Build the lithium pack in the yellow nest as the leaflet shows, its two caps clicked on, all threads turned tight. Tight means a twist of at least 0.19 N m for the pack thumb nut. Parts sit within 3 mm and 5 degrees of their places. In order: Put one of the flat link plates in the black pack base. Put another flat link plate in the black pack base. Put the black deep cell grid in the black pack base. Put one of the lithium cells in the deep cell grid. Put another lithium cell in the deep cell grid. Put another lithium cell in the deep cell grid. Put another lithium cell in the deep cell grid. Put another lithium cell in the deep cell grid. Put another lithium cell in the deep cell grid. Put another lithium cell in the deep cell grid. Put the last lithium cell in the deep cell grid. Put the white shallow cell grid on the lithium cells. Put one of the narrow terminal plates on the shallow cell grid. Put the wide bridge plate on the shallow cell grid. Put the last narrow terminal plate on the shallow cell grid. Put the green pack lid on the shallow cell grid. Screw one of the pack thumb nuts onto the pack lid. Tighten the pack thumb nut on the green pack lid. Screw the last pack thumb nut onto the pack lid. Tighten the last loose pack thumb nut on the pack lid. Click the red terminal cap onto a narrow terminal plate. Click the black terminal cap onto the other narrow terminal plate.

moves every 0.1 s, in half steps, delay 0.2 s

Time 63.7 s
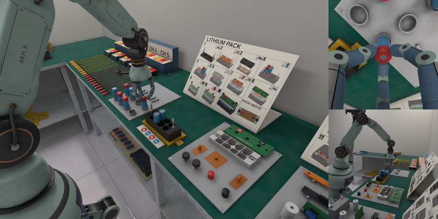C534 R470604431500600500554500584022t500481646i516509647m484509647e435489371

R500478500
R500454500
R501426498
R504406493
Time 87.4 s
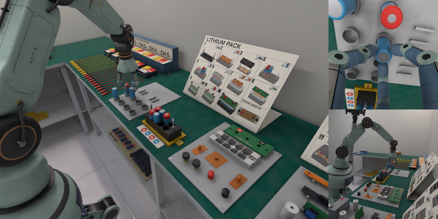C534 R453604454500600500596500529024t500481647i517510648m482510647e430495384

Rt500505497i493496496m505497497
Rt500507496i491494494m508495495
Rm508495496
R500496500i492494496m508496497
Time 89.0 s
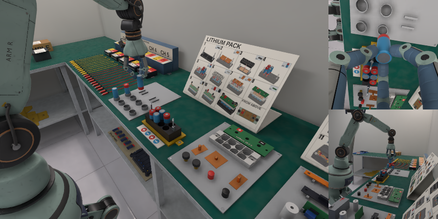C534 R472579428500600501596500530021t500482647i516510647m483510647e429482361

R565500411
R564500413
R563500415
R563502415
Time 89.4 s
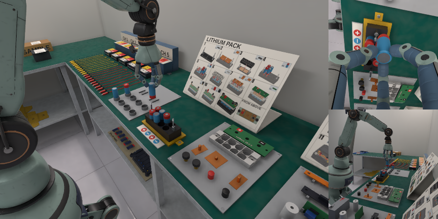C534 R486579409500600501596500530021t500482647i516510647m483510647e429480354

R562506416
R554512425500502500500
R533526453
R514534483
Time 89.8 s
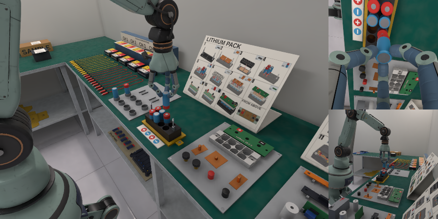C534 R500581390500600501596500529021t500482647i516510647m483510647e432480351

R505526496
hold
R498500499
hold
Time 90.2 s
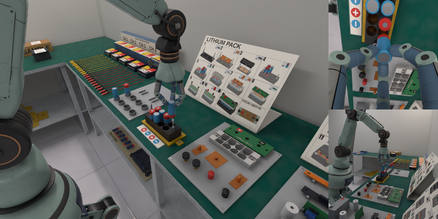C534 R501586389500600501596500529021t500482647i516510647m483510647e434482351

R499502502
R499516502498500499500
R497532501497500498500
R496540499
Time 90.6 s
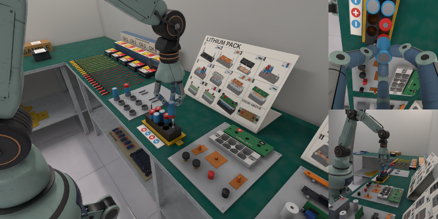C534 R501588389501600500596499529021t500482647i516510647m483510647e435482352

R498540499
R500530500501500498500
R500520500
R500508500
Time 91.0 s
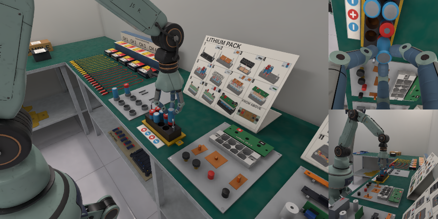C534 R500595389501600499596499529021t500482647i516510647m483510647e437483354

hold
hold
R500514500
R500528500
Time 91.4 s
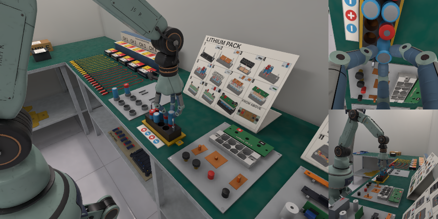C534 R500597389502600499596498529021t500482647i516510647m483510647e438484354

R500530500
R500522500
R498512499
hold
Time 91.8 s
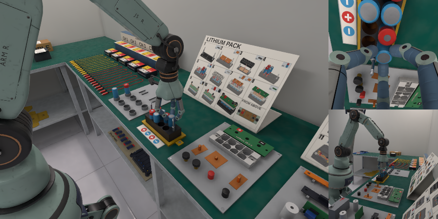C534 R500602389502600499596499529021t500482647i516510647m483510647e441485355

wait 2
R500500500t500503499i496497498m504498498
Rt500501500i499500500m501500500
Rt500498500i502501500m498501500
Rt500496500i504502500m496502500
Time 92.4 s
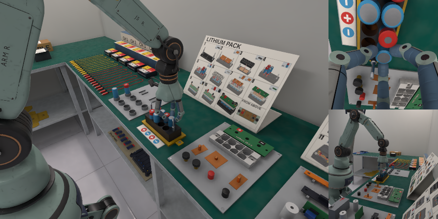C534 R500603389502600499596498529023t500482647i517510647m483510647e441485356

hold
Rt500497500m499501500
hold
Ri500500499
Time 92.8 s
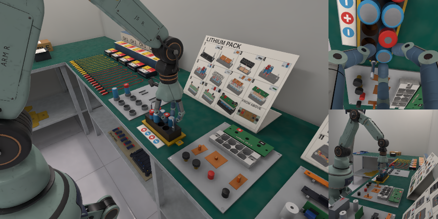C534 R500603389502600499596498529031t500477647i520512647m480512647e441485355

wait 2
R500480500
R498460503
R485452519
R471458541t500497500i502501501m498501500
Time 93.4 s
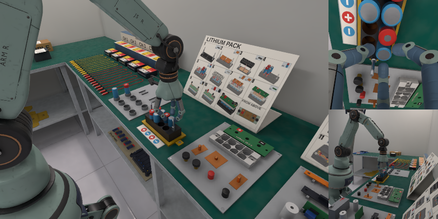C534 R500598389502600500596498529031t500477647i520512646m480512647e439484354

R460474557500498500500
R453496565499496502500i502501500m498501500
R452504566
R451506568502496501500
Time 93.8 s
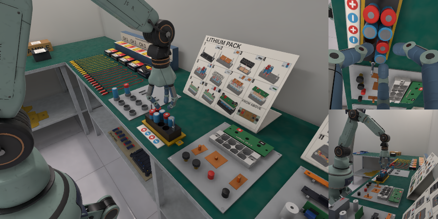C534 R492593400502600499595499530035t500474647i522513647m478513647e434483356

R451506568502496501500
R451504568
R452504566502498501500
R451506568502496501500
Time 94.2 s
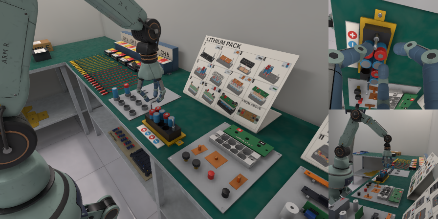C534 R481594415502600499595499532036t500474647i522513647m478513647e433484360

R452506569502496501500
R451504568502496501500
R451504568
R451504568502496501500
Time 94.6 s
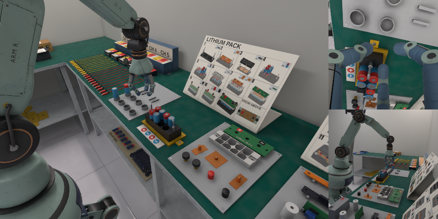C534 R470595430501600499594499535036t500474647i522513647m478513647e432486367

R451506568
R452506566502496501500
R451504568
R451504568500498500500
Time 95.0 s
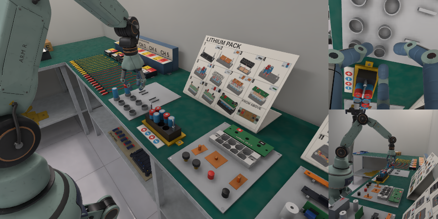C534 R458596447501600500593499538036t500474647i522513647m478513647e430490375

R449506570500496500500
R454506566502496501500
R462504554502496501500
R472502539
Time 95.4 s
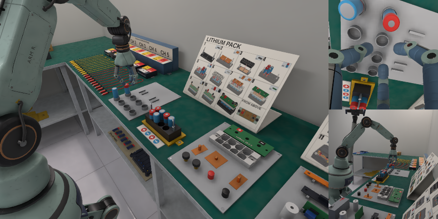C534 R449597460501600500592499539036t500474647i522513647m478513647e428496385

R485502519502498501500
R496500507
hold
hold
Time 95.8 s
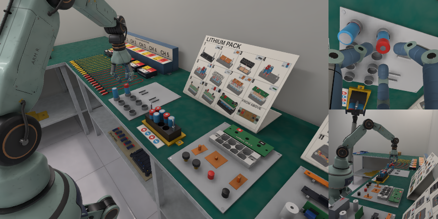C534 R445597465500600500591500541036t500474647i522513647m478513647e427498388

hold
hold
R498510499
R498522499
R500528500
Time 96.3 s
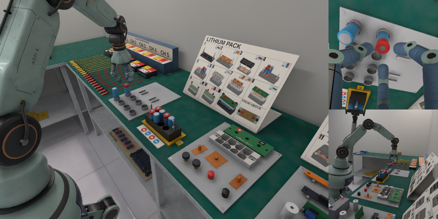C534 R445598465500600500591500541036t500474647i522513647m478513647e427498389

R501528498t500506500i496497500m505497500
R501520498
R500510500t500506500i496498500m505497500
Rt500506500i496498500m505497500
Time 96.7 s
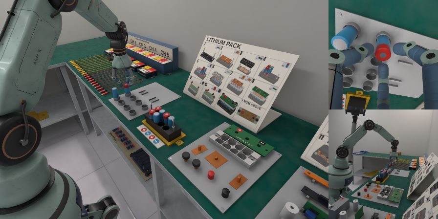C534 R445604465500600500591500541028t500479647i520511647m481511647e428500390

Rt500506500i496498500m505497500
Rt500502499i499500500m502499499
R500502500t500505497i495497497m506496496
R500502500t500507496i492495496m508495495
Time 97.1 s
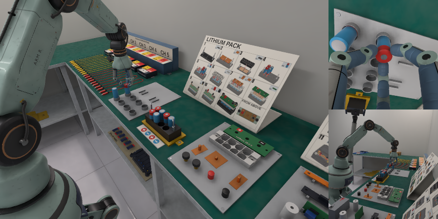C534 R445604465500600500591500541023t500482648i518511647m483510648e428500390

hold
R500496500i493496497
R500478500t500506498
R500454500
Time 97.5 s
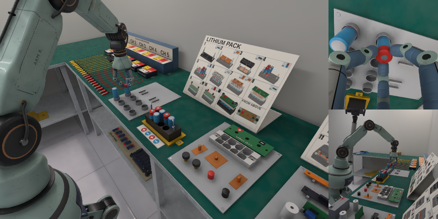C534 R445604465500600500591500541021t500483647i517510646m484510647e428500390

R501426498
R504408493
R516410475
R530428450
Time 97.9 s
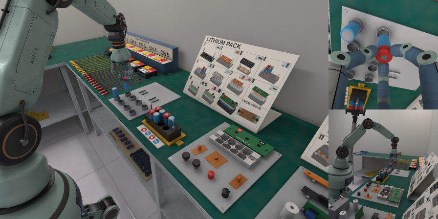C534 R445589464500600501591499541021t500483647i517510646m484510647e426495385

R543458428
R550484416
R556496410
R556500410
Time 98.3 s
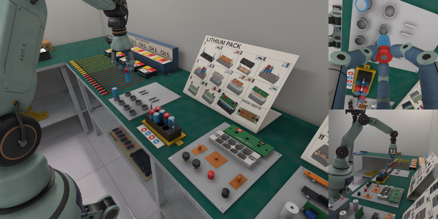C534 R454579450500600501591500541021t500483647i517510646m484510647e427487372

R556500407
R554500411
R555500409
R555500409
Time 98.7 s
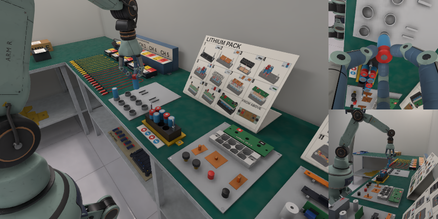C534 R466579430500600501591500541021t500483647i517510646m484510647e427482360

R555498412
R554500414
R554500411
R554500411
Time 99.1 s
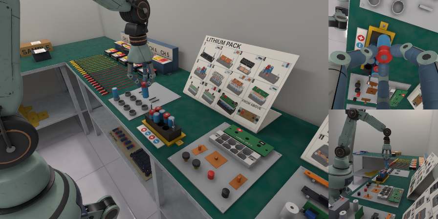C534 R479579408500600501591500541021t500483647i517510646m484510647e426479352

R553506415
R545514427
R530526455
R513534480
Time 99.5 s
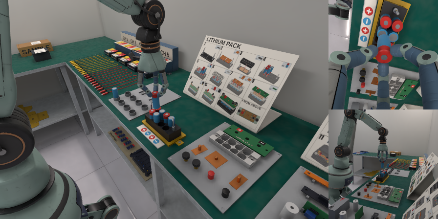C534 R489581393500600501591500541021t500483647i517510646m484510647e426478348

R503524495
hold
R500500500
hold
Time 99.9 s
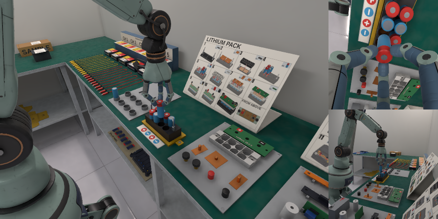C534 R491586390500600500591500541021t500483647i517510646m484510647e428479349

R500502500
R498516499
R498532499501500503500
R497540501
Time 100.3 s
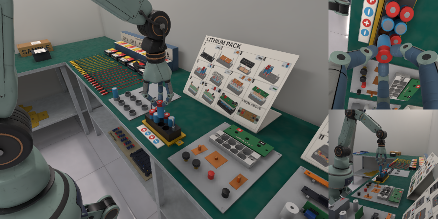C534 R491587390501600500591499541021t500483647i517510646m484510647e428479349

R500540500
R500530500
R500520500
R500510500
